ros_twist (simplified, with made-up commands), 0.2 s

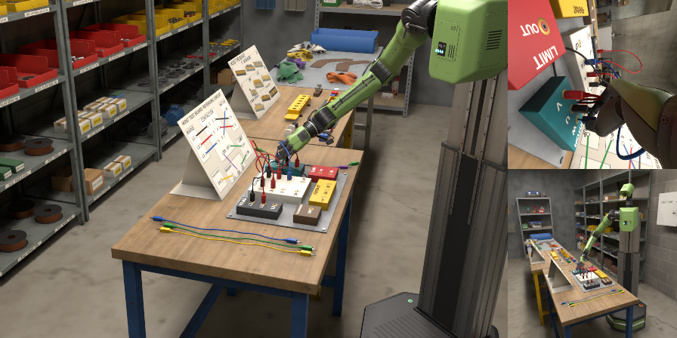R 395 -469 868, 53 -53 -66, 76 65 8, 1, tips 14 35 124, 16 56 126, 6 45 62, -11 43 56. Base. Camera 1469 1202 1676, -46 -79 -40, -87 50 1

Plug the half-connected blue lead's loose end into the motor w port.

twist: {linear: {x: -0.005, y: -0.001, z: -0.012}, angular: {x: -0.03, y: 0.02, z: -0.03}}
gripper: {position: 0.000}
thumb: {thumb_x: 0.000, thumb_y: 0.000, thumb_z: 0.000}
index: {index_x: 0.002, index_y: -0.005, index_z: -0.002}
middle: {middle_x: 0.000, middle_y: 0.000, middle_z: 0.000}
ring: {ring_x: 0.000, ring_y: 0.000, ring_z: 0.000}
cmd_vel: {linear: {x: 0.000, y: 0.000}, angular: {z: 0.00}}
